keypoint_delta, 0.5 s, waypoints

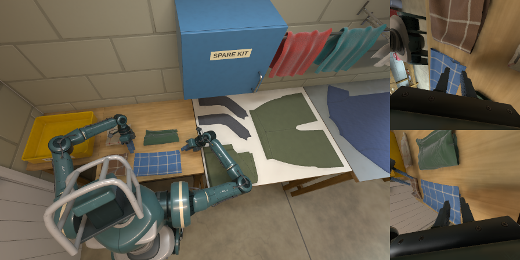R -40 1019 432, -67 74 -6, 70 66 27, 24. L -367 1021 425, 20 81 -55, -5 57 82, 26. Base. Camera 1080, 2 87 49, 100 -2 0

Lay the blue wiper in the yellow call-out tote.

R505450494522528513541522497 L526475489492512519471508497 B500500500
